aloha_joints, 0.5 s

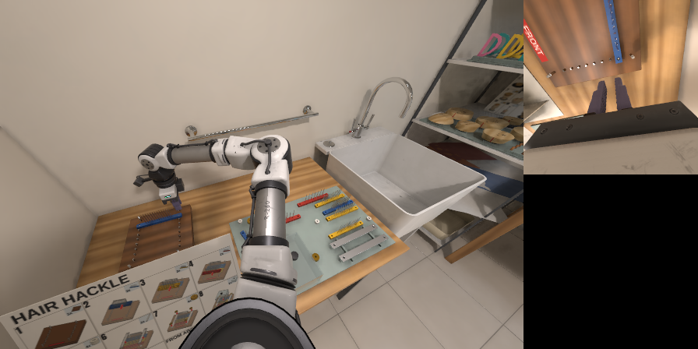R joints 22 102 -100 95 102 -79 -29, 730 224 887, 0 1 -100, 98 17 0, 16. Torso joints 619. Base. Camera 252 -16 1418, 74 -14 -66, -18 -98 0
[0.387, 1.787, -1.746, 1.660, 1.774, -1.376, -0.510, 0.15, 0.619, 0.000, 0.000, 0.000]

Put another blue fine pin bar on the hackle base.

[0.768, 1.817, -1.728, 1.869, 1.763, -1.349, -0.699, 0.20, 0.620, 0.000, 0.000, 0.000]
